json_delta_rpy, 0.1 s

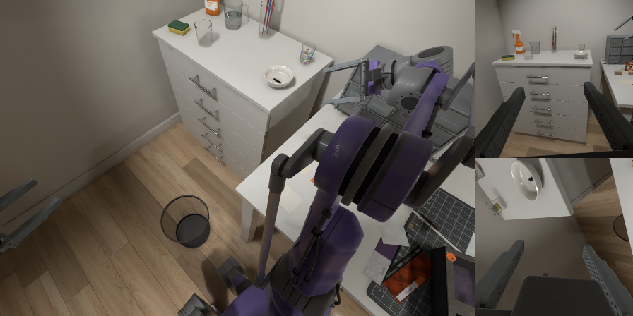R 194 -622 1028, 79 11 -60, -56 53 -64, 80. L 449 110 1025, 23 -97 -7, -97 -23 3, 80. Camera 9 -49 1477, 38 -38 -84, -71 -70 0

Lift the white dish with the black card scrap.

{"right": {"position": {"x": 11.2, "y": -8.4, "z": -4.3}, "rotation": {"roll": -2.8, "pitch": 2.1, "yaw": 1.8}, "grip": 0.77}}
